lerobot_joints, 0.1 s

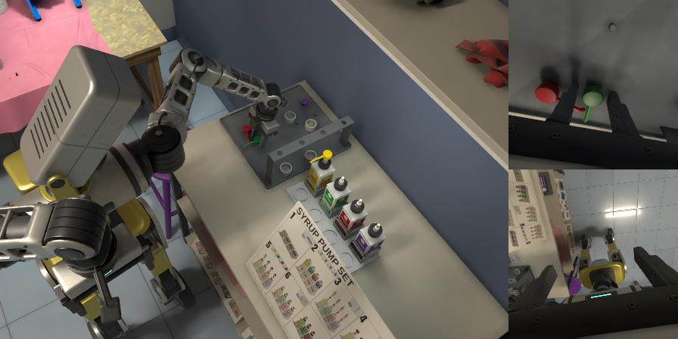R joints 161 4 -124 64 -19 107 -131, 340 -25 586, 0 0 -100, 0 -100 0, 110. L joints 95 139 -126 80 96 -66 23, -53 611 22, -2 -17 -99, 99 -12 0, 42. Torso joints 480. Base. Camera 642 -20 1302, -40 36 -84, 62 78 4
{"right_j1.pos": 160.9, "right_j2.pos": 3.6, "right_j3.pos": -123.6, "right_j4.pos": 63.9, "right_j5.pos": -18.6, "right_j6.pos": 107.1, "right_j7.pos": -131.1, "right_grip.pos": 100, "left_j1.pos": 95.4, "left_j2.pos": 138.7, "left_j3.pos": -126.0, "left_j4.pos": 80.1, "left_j5.pos": 96.0, "left_j6.pos": -66.4, "left_j7.pos": 23.1, "left_grip.pos": 38, "t1.pos": 480.2, "forward.pos": 0.0, "left.pos": 0.0, "turn_left.pos": 0.0}

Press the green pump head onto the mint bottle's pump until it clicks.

{"right_j1.pos": 160.9, "right_j2.pos": 3.6, "right_j3.pos": -123.6, "right_j4.pos": 63.9, "right_j5.pos": -18.6, "right_j6.pos": 107.1, "right_j7.pos": -131.1, "right_grip.pos": 100, "left_j1.pos": 95.4, "left_j2.pos": 138.7, "left_j3.pos": -126.0, "left_j4.pos": 80.2, "left_j5.pos": 96.0, "left_j6.pos": -66.4, "left_j7.pos": 22.7, "left_grip.pos": 1, "t1.pos": 480.2, "forward.pos": 0.0, "left.pos": 0.0, "turn_left.pos": 0.0}
